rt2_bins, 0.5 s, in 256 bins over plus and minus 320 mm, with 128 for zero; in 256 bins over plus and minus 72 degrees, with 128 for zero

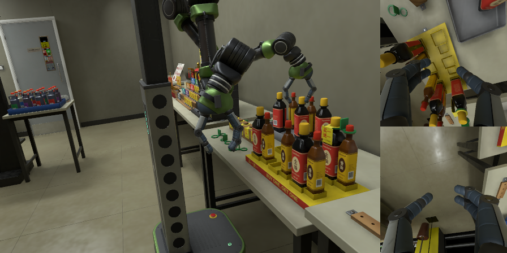R -40 -641 282, -2 -21 -98, 99 -17 1, 42, tips 0 -30 145, 12 29 147, -12 29 146. L 430 -312 285, -5 5 -100, 88 -46 -7, 50, tips 0 34 145, 12 -33 147, -12 -33 147. Base. Camera -257 -1249 536, 22 93 -29, 96 -25 -10

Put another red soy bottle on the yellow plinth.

0 128 128 128 128 128 128 170 128 128 128 128 128 128 128 128 128 164 170 125 126 125 170 154 128 128 128 128 128 128 128 128 128 128 128 128
